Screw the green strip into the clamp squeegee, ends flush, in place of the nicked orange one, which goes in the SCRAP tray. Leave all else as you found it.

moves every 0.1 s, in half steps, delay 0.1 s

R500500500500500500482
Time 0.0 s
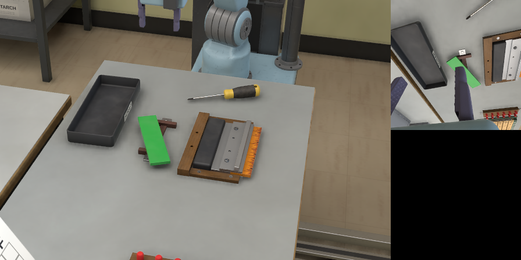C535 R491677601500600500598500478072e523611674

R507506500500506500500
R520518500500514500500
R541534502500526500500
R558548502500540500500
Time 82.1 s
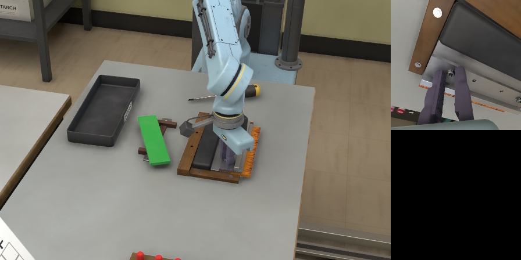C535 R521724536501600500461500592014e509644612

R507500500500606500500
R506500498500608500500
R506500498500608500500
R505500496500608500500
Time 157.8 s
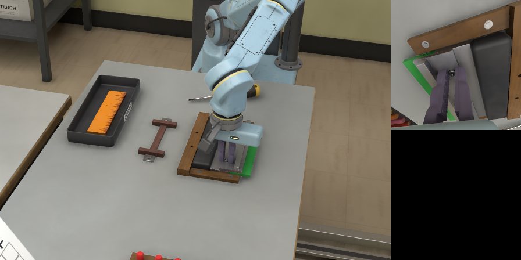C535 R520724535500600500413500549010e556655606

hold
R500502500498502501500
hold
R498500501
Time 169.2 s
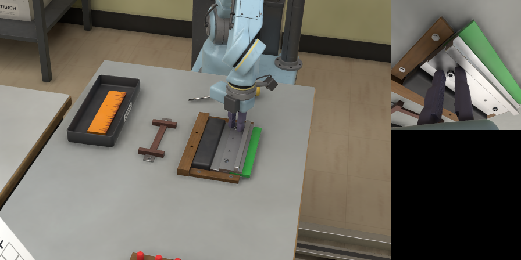C535 R530724565501600500582499443015e534626632

R503500508500386500500
R500500507500386500500
R498500507498386501500
R496500505500388500500
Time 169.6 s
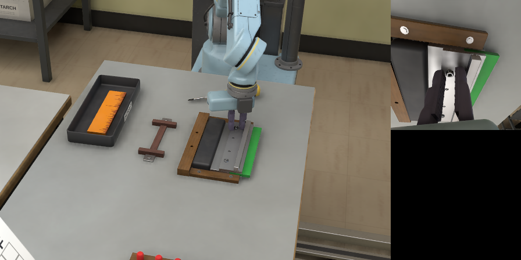C535 R531724567501600500597499526015e527625633

R496500505500390500500
R495500504500390500500
R494500505500392500500
R494500502500392500500
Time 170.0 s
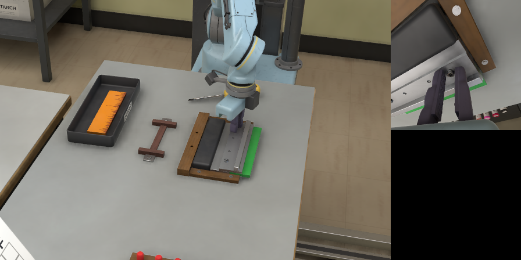C535 R530724568500600500545500589015e521625634

R493500500500394500500
R493500498500392500500
R493500498500390500500
R495500496500390500500
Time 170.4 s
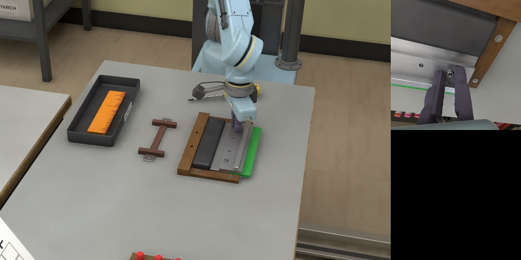C535 R528724568500600500466500594015e514626634

R495500496500392500500
R496502495502416499500
R500500497502458499500
R503500498500490500494
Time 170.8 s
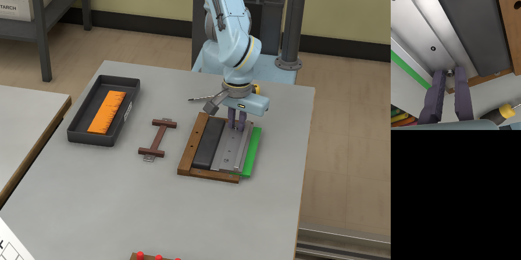C535 R527724567500600500409500541015e508628632

hold
hold
hold
R501500502500526500500
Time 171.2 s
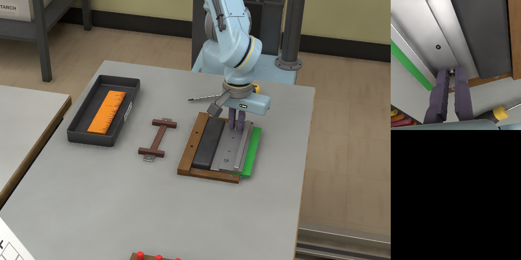C535 R528724567500600500408500540009e508628632

R502502503500570500500
R504502502500600500500
R504502502500608500500
R504502502500610500500
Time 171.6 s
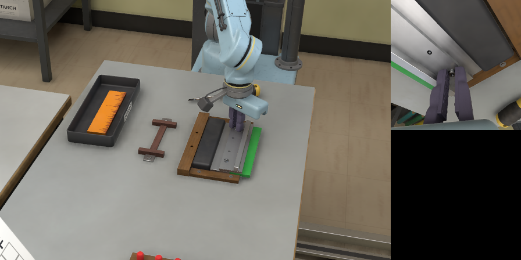C535 R528724567500600500443500582009e513627633

R504502502500608500500
R503500500500610500500
R504500499500608500500
R504500499500610500500
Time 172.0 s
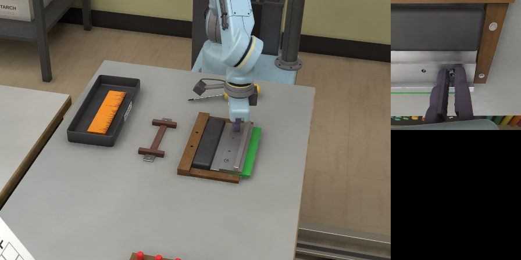C535 R529724567501600500511500599009e518626633

R503500498500608500500
R503500498500608500500
R502500496500612500500
R502500496500612500500
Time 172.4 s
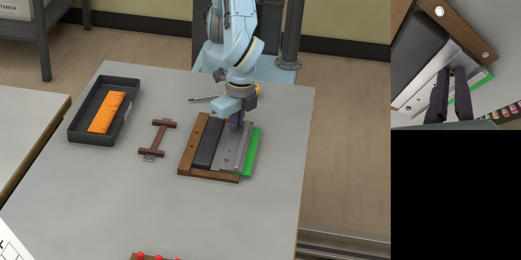C535 R530724567501600500586499550009e526625633

R501500494500614500500
R499500496500614500500
R498500497502616499500
R498500497502614499500
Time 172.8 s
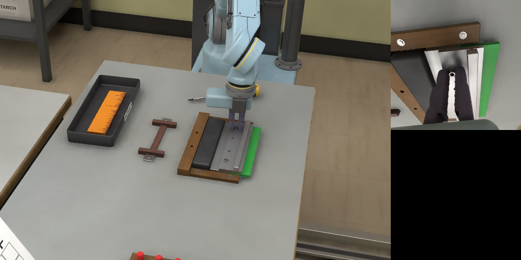C535 R530724566500600499597499477009e530625633

R498502497500614500500
R498502497500614500500
R496502498502614499500
R494502499502614499500
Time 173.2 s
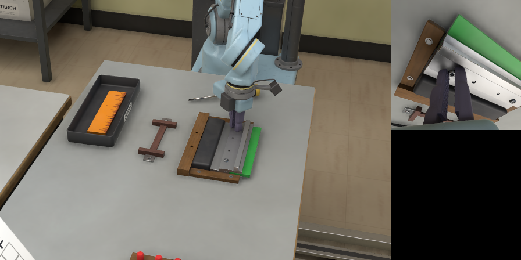C535 R529724565500600499546499411009e537626632

R496502501500612500500e541508495
R496502501500614500500
R497502502500616500500
R497502502500616500500
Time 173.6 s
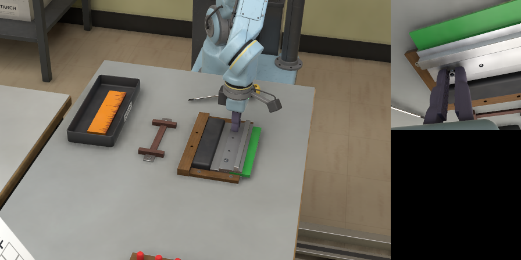C535 R528724565500600499462499407009e545627631

R497502502500614500500
R498502504500614500500
R498502504500614500500
R499502506500612500500
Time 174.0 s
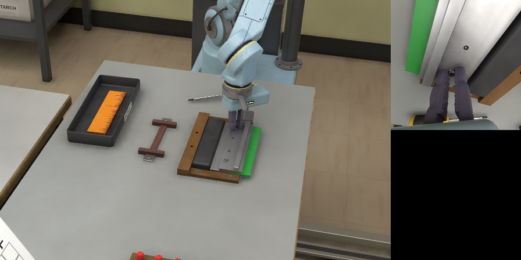C535 R527724566499600500405499470009e554630631

R499502506500614500500
R501502504500606500505
R501502502500566500500
hold
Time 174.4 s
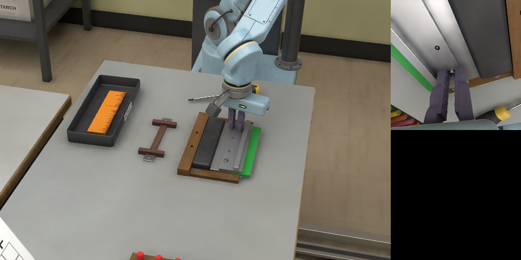C535 R527724567499600500417499556013e566636629

R498500501
hold
R497500502
R497500502500500500500e509506499
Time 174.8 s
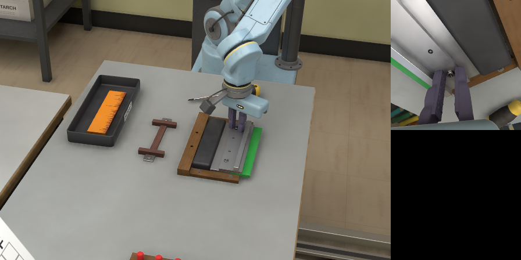C535 R527724567499600500419499559014e566636629

hold
hold
hold
R500500497500452500500
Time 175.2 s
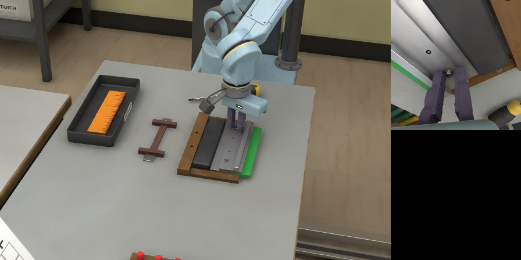C535 R527724567499600500420499559014e567637629

R501500494500404500500
R500498493500388500500
R501500492500384500500
R501500492500386500500
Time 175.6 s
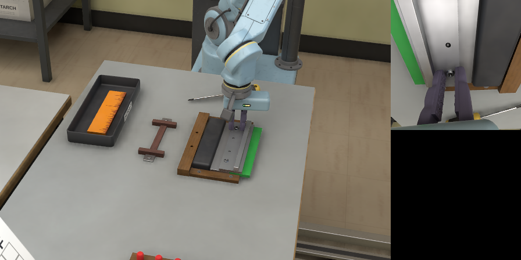C535 R527724566499600500400499495014e560633630

R502500493500388500500
R504500495500386500500
R505498496500388500500
R505500496500386500500
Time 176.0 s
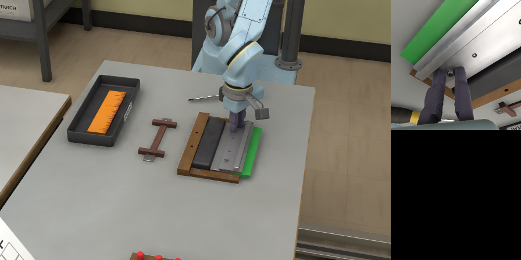C535 R528724565499600500439499421014e550629631

R508500497500386500500
R507500500500386500500
R508500501500384500500
R507500502501386502500
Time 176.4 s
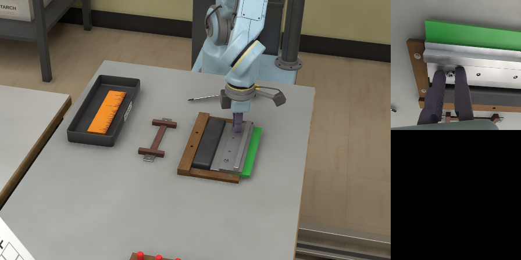C535 R530724564500600499531499405014e540627632

R505500504501386502500
R504500505500386500500
R504500505500388500500
R503500508500388500500
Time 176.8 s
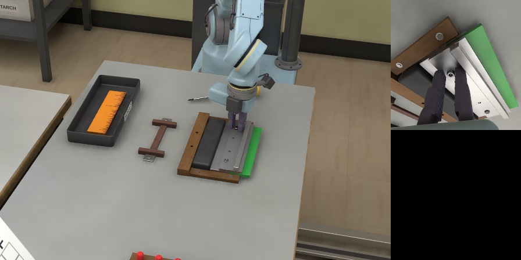C535 R531724565500600499593500463014e533626632

R501500509500388500500
R498500507500386500500
R499500506500386500500
R498500507500388500500
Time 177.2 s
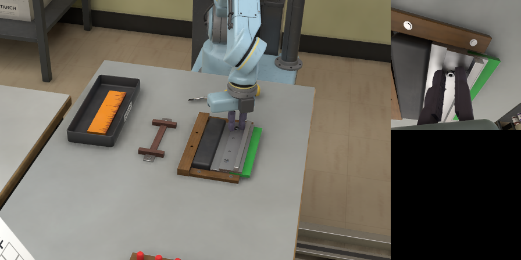C535 R531724567501600500593500536014e528625633

R495500506500390500500
R495500504500392500500
R494500502500390500500
R493500500500392500500
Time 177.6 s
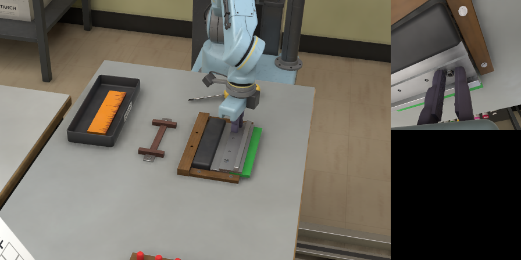C535 R530724568501600500526500597014e520625634

R493500500500392500500
R493500498500390500500
R493500498500392500500
R495500496500390500500
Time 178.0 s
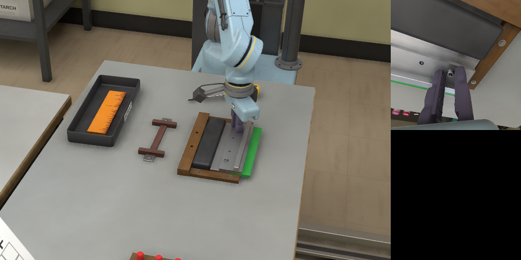C535 R529724568500600500455500589014e515626633

R495500496500392500500
R496500495500416500500
R500500497500462500500
R504502499500490500494
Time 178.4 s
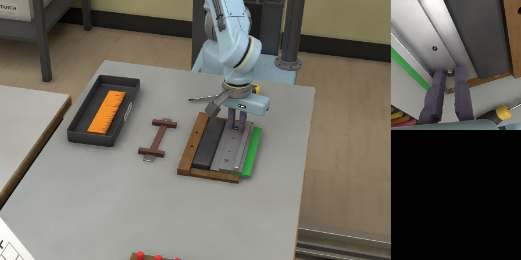C535 R528724567500600500409500541014e508628632

hold
R500500500
hold
R500500500500526500500
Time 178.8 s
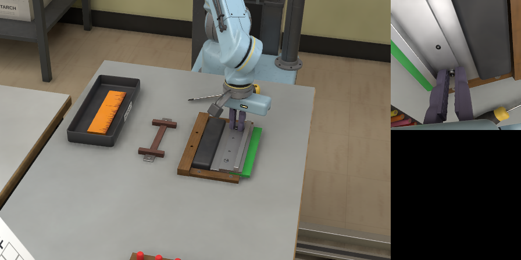C535 R528724567500600500408500540009e508628632

R501500502500570500500
R504500502500598500500
R504500502500608500500
R504500502500608500500
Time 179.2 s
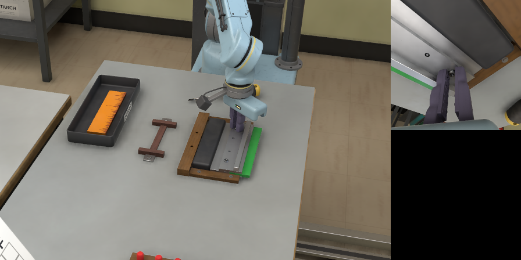C535 R529724567500600500443500582009e512627633

R504500502500608500500
R504500502500610500500
R504500499500608500500
R504500499500608500500
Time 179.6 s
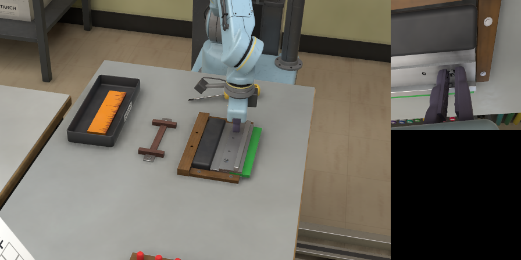C535 R529724567501600500532499595009e520625633

R503500498500608500500
R503500498500610500500
R502500496500612500500
R502500496501612502500
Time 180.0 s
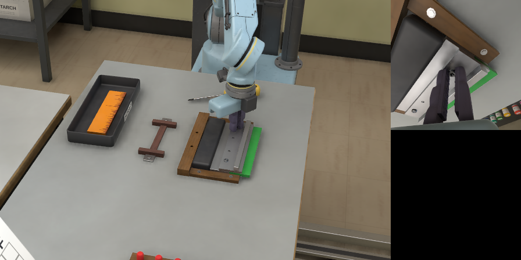C535 R530725567501600500586499550009e524625633

R499500496501614502500
R499500496500616500500
R499500496500616500500
R498500497500614500500
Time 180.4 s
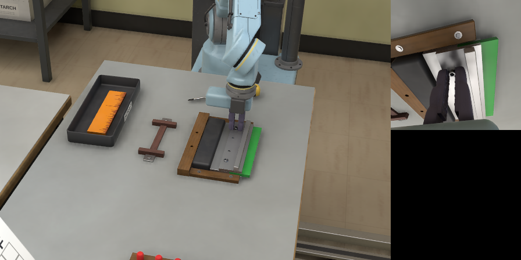C535 R530725566500600499594500467009e531625633

R498500497500614500500e538504497
R496500498500614500500
R496500498500614500500
R496500498500614500500
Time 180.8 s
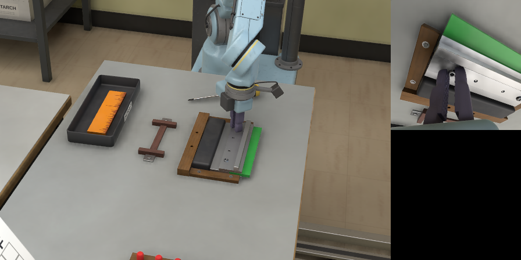C535 R529725565500600499536500407009e538626632

R496500501500616500500
R496500501500614500500
R494500502499616498500
R497500502499614498500
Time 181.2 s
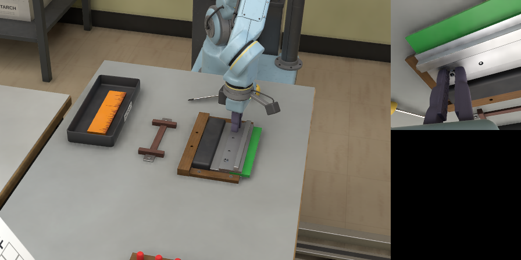C535 R528724565499600499443499418009e548628631

R496500505500614500500
R498500504500614500500
R498500504500616500500
R498500504500614500500
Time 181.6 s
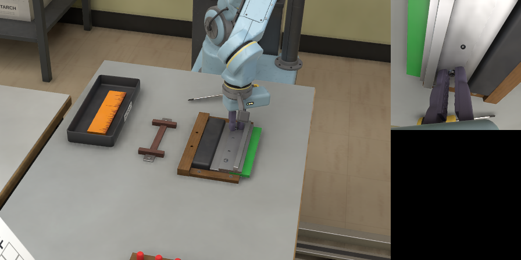C535 R527724566499600500402499479009e555631630

R499500506500616500500
R501500504500604500505
R502500503500566500500
R501500502500524500500
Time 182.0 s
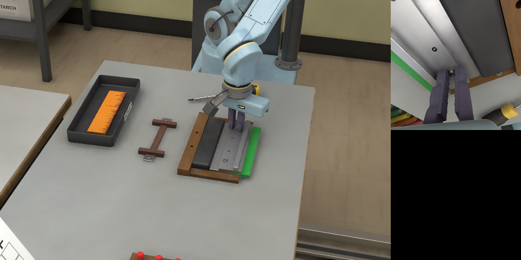C535 R527724567499600500418499558014e566637629

hold
hold
R498500501e509506499
R497500502e513508498
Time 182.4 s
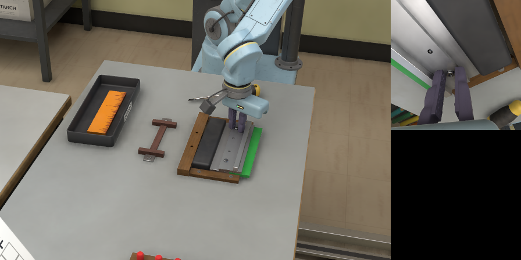C535 R527724567499600500420499560014e567637629

Re509506499
hold
hold
hold
R499500496500452500500
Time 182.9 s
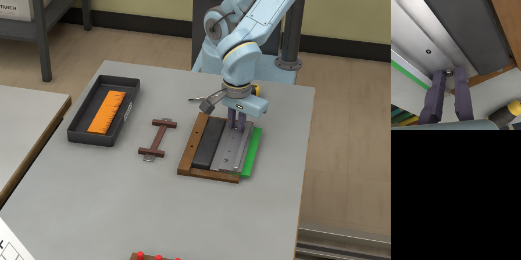C535 R527724567499600500420499559014e568638628

R500498493500404500500
R500498493500386500500
R502500493500386500500
R502500493500386500500
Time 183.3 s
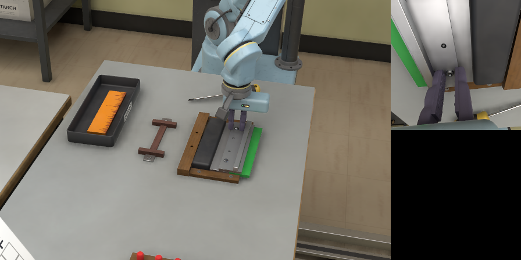C535 R527724566499600500400499506014e561634629

R502498493500386500500
R504498495500386500500
R505500494500384500500
R505500496500388500500
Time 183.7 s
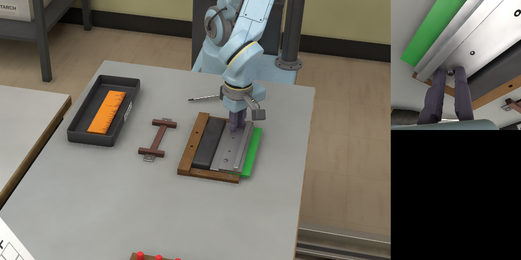C535 R528724565499600499431499427014e551629631

R506500498500386500500
R507500500502388499500
R507500500502386499500
R507500502500386500500
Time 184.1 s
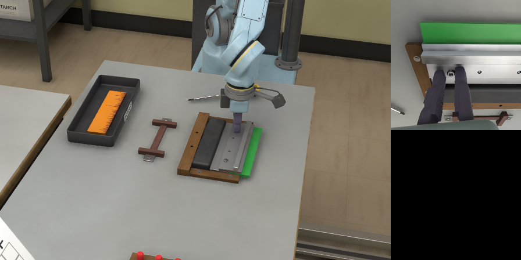C535 R529724564500600500510500400014e542627631

R506500505500388500500
R506500505500386500500
R504500505500384500500
R502500506498384501500
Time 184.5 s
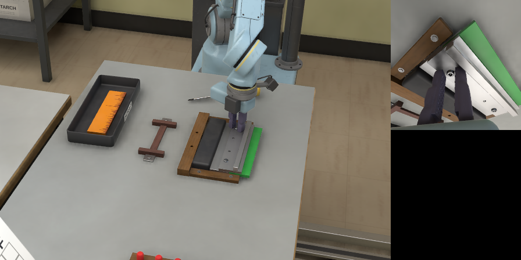C535 R531724565501600500582500443014e535626632

R500500507500384500500
R499500508500384500500
R498500507500386500500
R498500507500388500500
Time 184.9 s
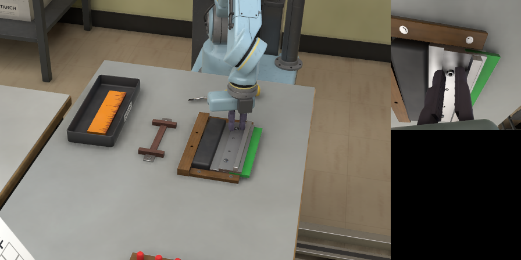C535 R531724566501600500597499526014e528625633

R496500505500388500500
R494500505500392500500
R492500503500392500500
R493500500500392500500
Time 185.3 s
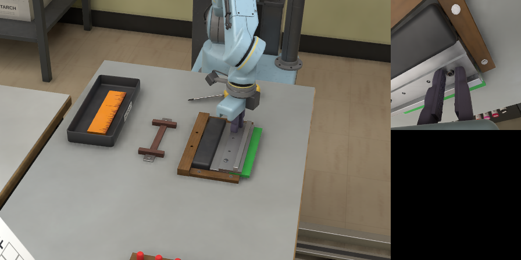C535 R530724568500600501545499589014e522625634

R494500499500392500500
R494500499500390500500
R493500498500392500500
R494500495500390500500
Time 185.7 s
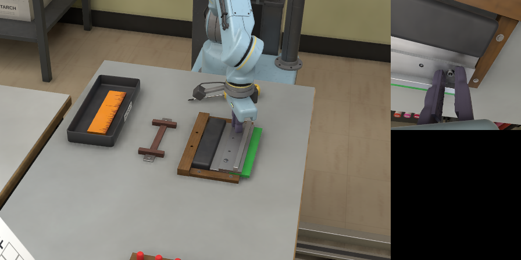C535 R529724568500600500465500594014e515626633

R495500496500392500500
R498502497500414500500
R500500497502460499500
R503500498502490499494
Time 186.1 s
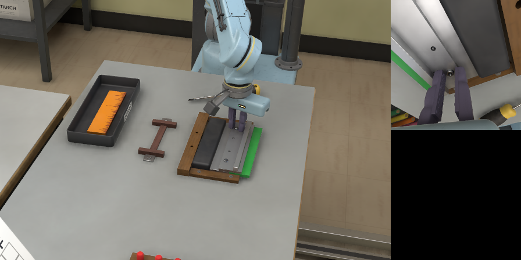C535 R528724567500600500410500544014e509628633

hold
hold
hold
R500500500500526500500
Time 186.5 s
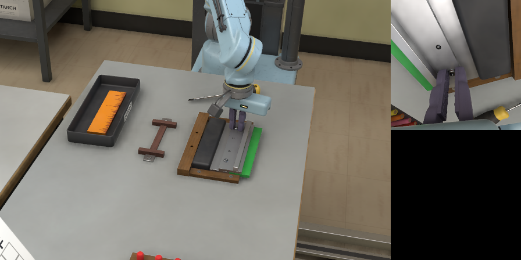C535 R528724567500600501408500540010e509628632

R501500502500570500500
R504500502500598500500
R504500502498608501500
R504500502498608501500
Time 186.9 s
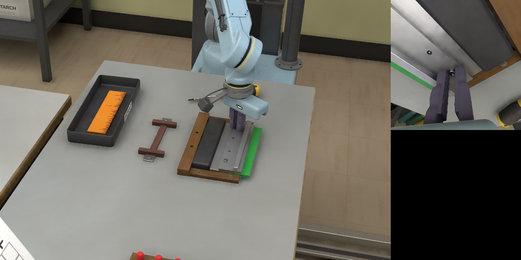C535 R529724567501600501442500582009e514626633

R503500500500610500500
R503500500500608500500
R503500500500608500500
R504500499500608500500
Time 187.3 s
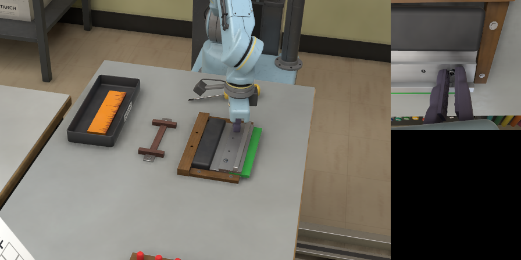C535 R529724567501600500512500599009e519626633

R503500498500610500500
R503500498500608500500
R502500496500610500500
R502500496501612502500
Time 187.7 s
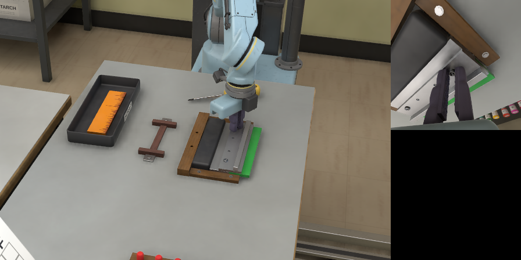C535 R530724567501600500587499550009e526625633

R502500496501614502500
R499500496500616500500
R498500497500614500500
R498500497500614500500e536504496
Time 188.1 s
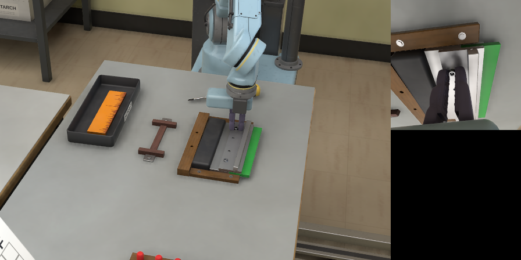C535 R530724566500600500594500466009e533625633

R498500497500614500500
R498500497500614500500
R496500498500612500500
R494500499500612500500
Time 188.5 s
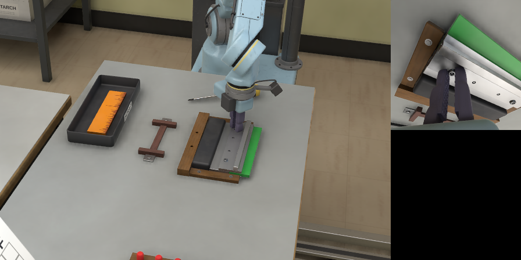C535 R529724565500600500545500411009e539626632

R494500499500614500500
R496502501499614498500
R497502502499614498500
R495502504500614500500
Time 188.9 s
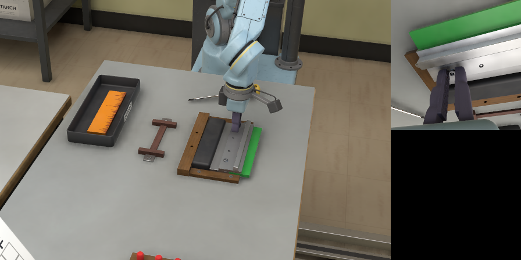C535 R528724565500600499462499408009e546628631

R498502504500614500500
R498502504500614500500e551520495
R498502504500614500500
R498502504500612500500
